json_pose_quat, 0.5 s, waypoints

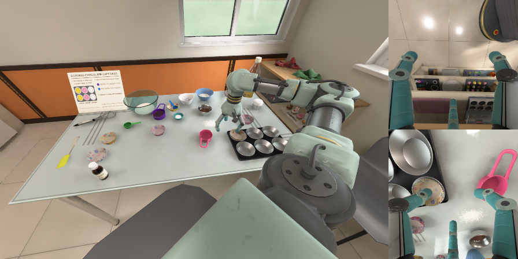R 351 -498 87, 0 0 -100, 96 29 0, 91, tips 0 -54 146, 46 27 146, -47 27 147. L 67 622 140, 0 0 -100, -1 -100 0, 142, tips 0 82 147, 71 -41 147, -71 -41 147. Base. Head -40 45. Camera 84 -52 547, 54 -46 -70, -64 -77 0
{"right": {"position": [0.351, -0.498, 0.087], "rotation": [0.002, 0.597, 0.802, 0.001], "gripper": 0.091, "thumb": [0.000, -0.054, 0.146], "index": [0.046, 0.027, 0.146], "middle": [-0.047, 0.027, 0.147]}, "left": {"position": [0.067, 0.622, 0.140], "rotation": [0.001, -1.000, 0.003, 0.000], "gripper": 0.142, "thumb": [0.000, 0.082, 0.147], "index": [0.071, -0.041, 0.147], "middle": [-0.071, -0.041, 0.147]}, "base": [0.000, 0.000, 0.000], "head": [-0.698, 0.781]}

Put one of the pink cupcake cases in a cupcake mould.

{"right": {"position": [0.490, -0.361, 0.089], "rotation": [0.004, 0.594, 0.804, -0.001], "gripper": 0.092, "thumb": [0.000, -0.055, 0.146]}, "head": [-0.697, 0.780]}
